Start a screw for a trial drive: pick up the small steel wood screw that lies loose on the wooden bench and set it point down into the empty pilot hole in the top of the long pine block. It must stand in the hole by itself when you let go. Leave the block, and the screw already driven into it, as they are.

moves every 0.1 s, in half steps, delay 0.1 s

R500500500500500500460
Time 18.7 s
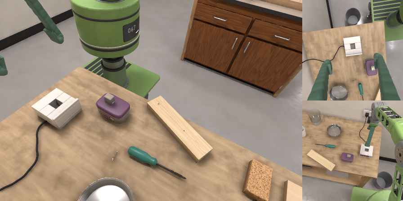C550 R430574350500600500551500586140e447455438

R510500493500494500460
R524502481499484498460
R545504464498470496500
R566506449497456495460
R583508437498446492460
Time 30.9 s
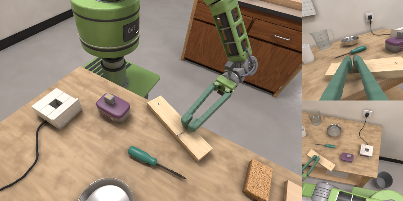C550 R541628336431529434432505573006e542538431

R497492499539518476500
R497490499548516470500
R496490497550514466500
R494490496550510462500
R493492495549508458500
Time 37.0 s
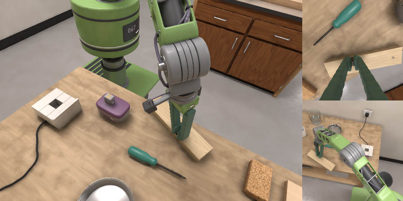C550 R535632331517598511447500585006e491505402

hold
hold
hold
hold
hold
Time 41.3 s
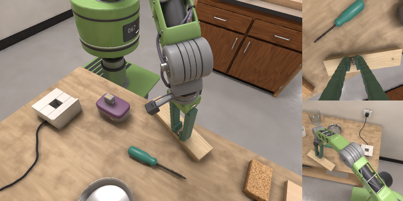C550 R536632332517598512442500582016e492506402

hold
R500502500500500500492
R500502500500500500492
R500502500500500500492
hold
R500502500500500500491
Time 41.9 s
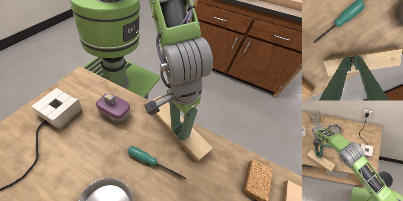C550 R535632332517598512442500582006e492506402

hold
hold
hold
hold
hold
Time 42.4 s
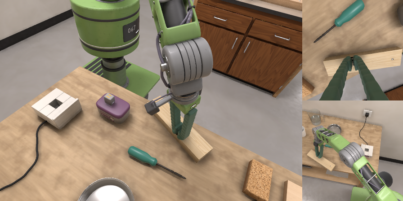C550 R535632332517598512442500582004e492506402

hold
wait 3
R500498500
R500496500
R500490500
R500488500
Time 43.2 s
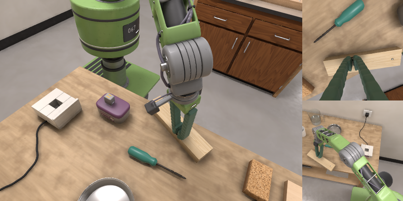C550 R535632332517598512442500582003e492505402

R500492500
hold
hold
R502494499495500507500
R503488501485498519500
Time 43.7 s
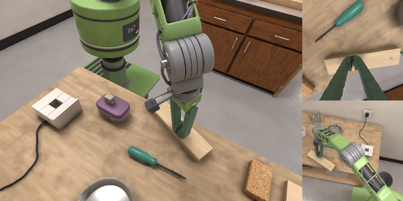C550 R535630332517598512442500582003e492504402

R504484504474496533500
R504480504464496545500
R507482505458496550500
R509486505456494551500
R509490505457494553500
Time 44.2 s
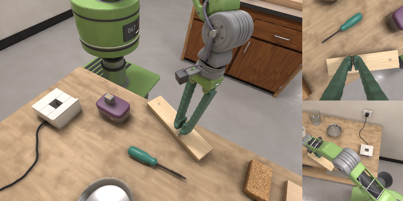C550 R536626333486598486440502580002e505494414

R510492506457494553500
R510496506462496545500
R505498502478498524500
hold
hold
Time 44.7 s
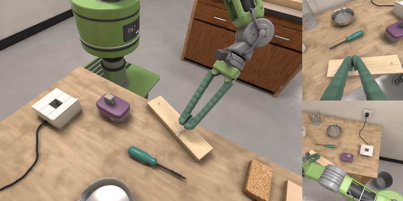C550 R539625334452576456435503576000e525502424

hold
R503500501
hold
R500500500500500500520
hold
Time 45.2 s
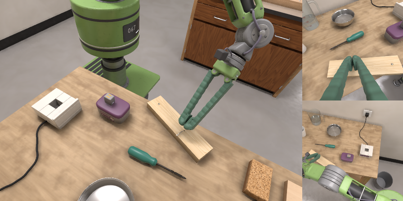C550 R538624334452576456435503576000e525502425

hold
hold
hold
R500500500
hold
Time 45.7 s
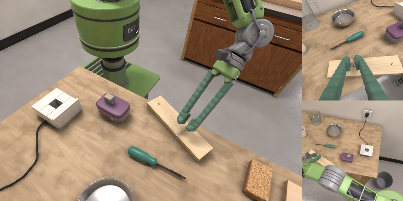C550 R539625334452576456435503576019e525502425

hold
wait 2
R496500497503500492496
R492502493508500485500
R484504490516498474500
R481506485521498465500
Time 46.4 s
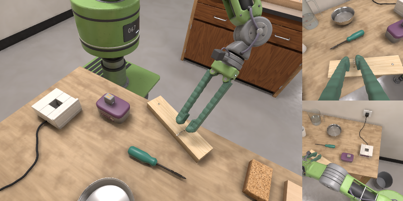C550 R538625333456579458435505576020e522499424

R478504482527500460500
R475504481532500457500
R476504478535498458500
R477506480537498462500
R480510481540498463500
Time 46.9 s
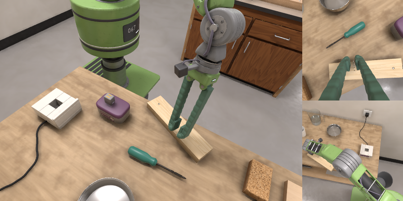C550 R531626329489597480437508577016e502491414

R483514484541498466500
R489522492534498474500
R497530499522498482500
R502528504511498490500
R501524502503500496500
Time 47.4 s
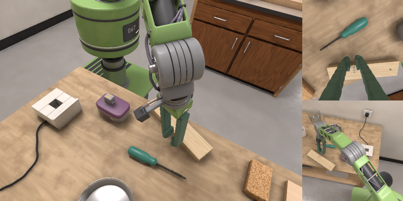C550 R528631325515598512437500578016e488509399

R502518504
R504510503
hold
hold
hold
R502498504500502500500
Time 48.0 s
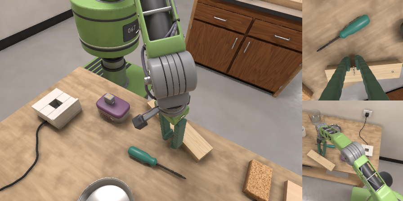C550 R528635326516598513437500578016e488512398

R505496506500504500500
R507496505500504500500
hold
R501502502
hold
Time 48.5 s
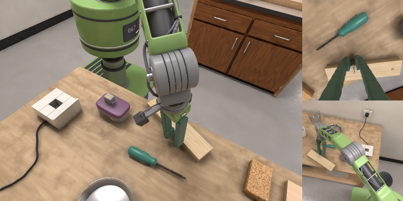C550 R529634327517598513439500579016e488510399

hold
hold
R500502500500500500484
hold
hold
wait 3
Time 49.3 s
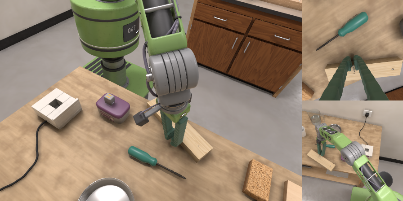C550 R529634327517598512439500579004e488510399

hold
hold
hold
R500500500
R497500499
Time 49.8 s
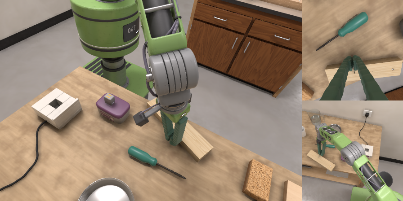C550 R529634327517598513439500579000e488510399

R496500496
R496500496
hold
hold
hold
hold
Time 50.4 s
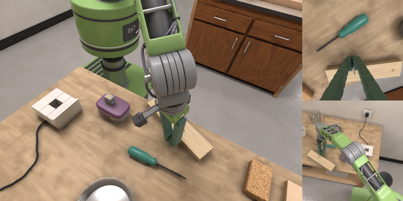C550 R528634326517598513439500579000e488511398

R500490500
R500480500
R510476506
R523476515
R535482521
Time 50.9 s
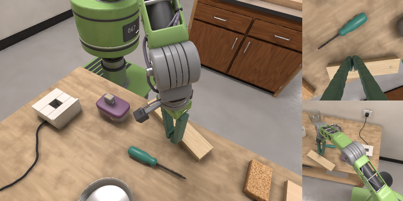C550 R530630327517598512439500579000e488508399

R541490524
R542498526
R541500524500498500500
R538502523
R532504520
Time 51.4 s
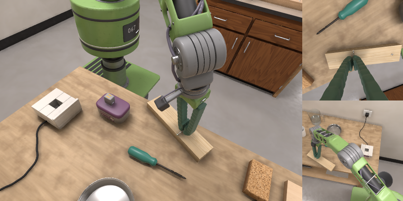C550 R541628334516598512438500579000e494504403

R521512510
R508516503
R500514500
R497508499
R496504497
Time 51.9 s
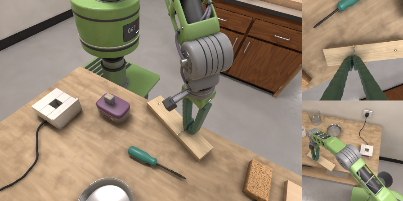C550 R545632336516598513438500578000e497505404

R496502496
R496500496
R496500496
R496500496
R496502497
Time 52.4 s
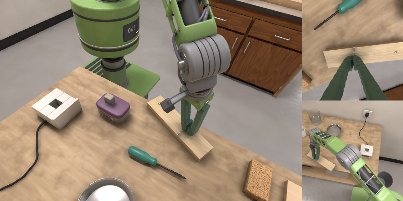C550 R544632335517598513438500579000e496506403

R496500497
R496500497
hold
hold
hold
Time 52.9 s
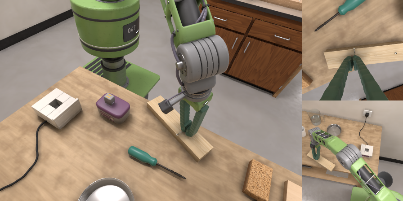C550 R543632334517598513438500579000e496507403

hold
hold
hold
hold
hold
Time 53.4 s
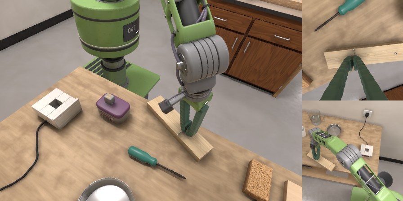C550 R543632334517598513438500579000e496507403

R498502501
hold
R497502499
R498504496
R498504496
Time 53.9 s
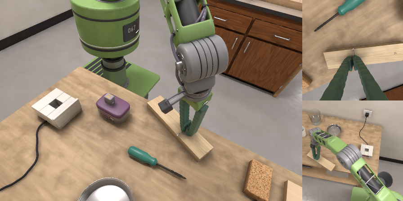C550 R543632334516598513438500579000e496506403

R496504497
hold
hold
hold
R500500500
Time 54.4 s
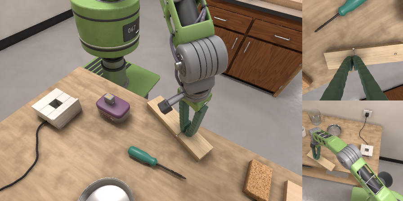C550 R542632334517598513438500579000e495507403

R500496500
R500494500
R500492500
R500494500
hold
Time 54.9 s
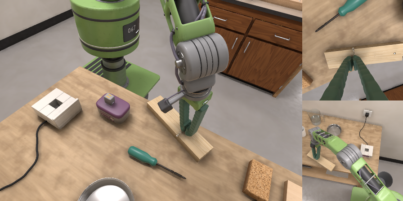C550 R542631334517598512438500579000e495506403

hold
R501504502
R502508504
R502508504
R500504500
R499502498
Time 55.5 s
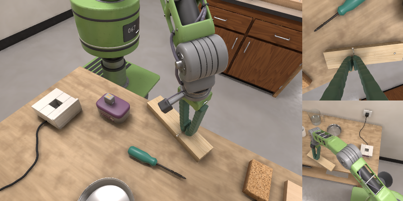C550 R542632335516598513438500579000e495506403

R496502497
R496502497
R496500497
R498502496
R499502498
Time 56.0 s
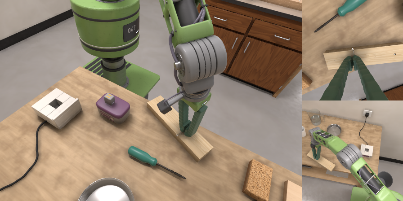C550 R542632334517598513438500579000e495506403

R500500500
R500496500
R500494500
R501494502
R501496502
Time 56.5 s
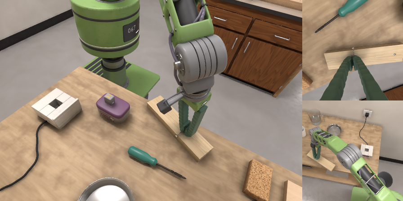C550 R542631334517598513438500579000e495506403

hold
hold
R499490498500500500518
R496482497
R484480490500498500500
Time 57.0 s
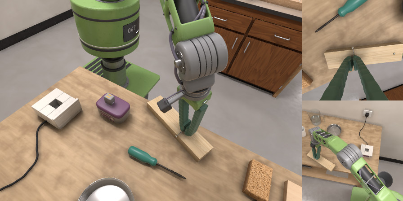C550 R542630334517598513438500579000e495505403

R471486481
R463492474
R461498475500498500500
R462504477
R464512477
